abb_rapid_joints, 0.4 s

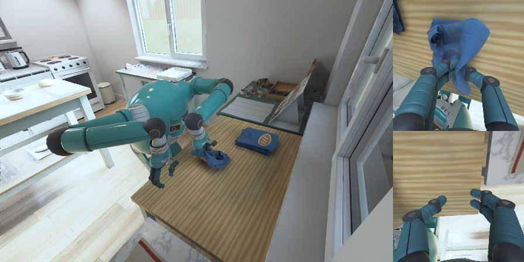R joints 138 115 -94 130 -72 93 -46, 366 -365 138, 1 0 -100, -2 -100 0, 45, tips 0 -32 146, 12 30 146, -12 30 147. L joints 139 12 -86 77 -71 101 2, 396 -115 97, 0 33 -94, -1 -94 -33, 0, tips 0 9 146, 12 -5 147, -12 -8 148. Torso joints 346. Base. Camera 760 -693 687, -48 68 -56, 83 55 -5
T_ROB_R: MoveAbsJ [137.8,115.3,-94.4,130.0,-71.8,92.6,-46.1], vmax, fine, tool0;
T_ROB_R: g_MoveTo 44.8;
T_ROB_R: Set_thumb [0.0,-31.6,145.6];
T_ROB_R: Set_index [11.5,30.1,146.4];
T_ROB_R: Set_middle [-11.5,30.4,147.0];
T_ROB_L: MoveAbsJ [138.7,11.6,-85.8,76.6,-70.9,101.0,1.8], vmax, fine, tool0;
T_ROB_L: g_MoveTo 0.0;
T_ROB_L: Set_thumb [0.0,9.2,145.9];
T_ROB_L: Set_index [11.5,-5.0,146.9];
T_ROB_L: Set_middle [-11.5,-8.0,147.6];
Set_torso [345.6];
Set_base [0.0,0.0,0.0];

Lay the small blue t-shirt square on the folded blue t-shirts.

T_ROB_R: g_MoveTo 45.3;
T_ROB_R: Set_thumb [0.0,-31.6,145.7];
T_ROB_R: Set_index [11.5,30.5,146.7];
T_ROB_R: Set_middle [-11.5,30.3,147.1];
T_ROB_L: MoveAbsJ [140.6,17.9,-82.4,82.4,-69.0,101.6,2.5], vmax, fine, tool0;
T_ROB_L: Set_thumb [0.0,-24.5,123.8];
T_ROB_L: Set_index [11.5,21.4,131.1];
T_ROB_L: Set_middle [-11.5,20.2,131.3];
